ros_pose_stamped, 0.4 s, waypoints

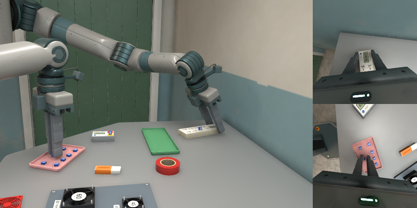R 534 -53 20, 0 -1 -100, 97 -26 0, 15. L 842 397 20, 28 41 -87, 83 -56 1, 50. Camera 1075 -509 332, -45 86 -25, 88 47 4
right_pose: {position: {x: 0.5336, y: -0.0529, z: 0.0202}, orientation: {x: 0.793, y: 0.609, z: -0.002, w: 0.002}}
right_gripper: {position: 0.0148}
left_pose: {position: {x: 0.8423, y: 0.3972, z: 0.0203}, orientation: {x: -0.852, y: -0.455, z: -0.230, w: 0.119}}
left_gripper: {position: 0.0495}

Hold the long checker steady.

right_pose: {position: {x: 0.5524, y: -0.0285, z: 0.0625}, orientation: {x: 0.804, y: 0.587, z: 0.084, w: -0.043}}
left_pose: {position: {x: 0.8421, y: 0.3970, z: 0.0208}, orientation: {x: -0.852, y: -0.455, z: -0.229, w: 0.119}}
left_gripper: {position: 0.0393}
